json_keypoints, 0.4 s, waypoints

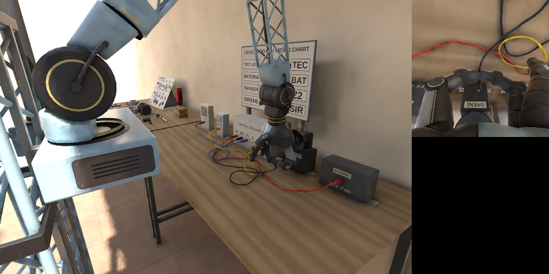R 639 35 50, 15 6 -99, -12 99 5, 0, tips 0 -13 158, 30 104 172, 0 7 161, -30 104 172. Camera 78 -540 451, 41 85 -34, 89 -45 -5
{"arm": {"points": [620.9, 26.9, 168.9, 639.7, 24.7, 50.0, 637.3, 44.5, 51.0], "thumb": [0.0, -13.4, 158.1], "index": [30.3, 103.9, 171.7], "middle": [0.0, 6.8, 160.7], "ring": [-30.3, 104.3, 171.7]}}

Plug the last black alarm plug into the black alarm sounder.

{"arm": {"points": [643.3, 25.6, 152.7, 662.2, 24.0, 33.7, 660.0, 43.9, 34.8], "thumb": [0.0, -5.4, 153.1], "index": [30.3, 95.5, 175.9], "middle": [0.0, -6.2, 152.7], "ring": [-30.3, 96.5, 175.3]}}
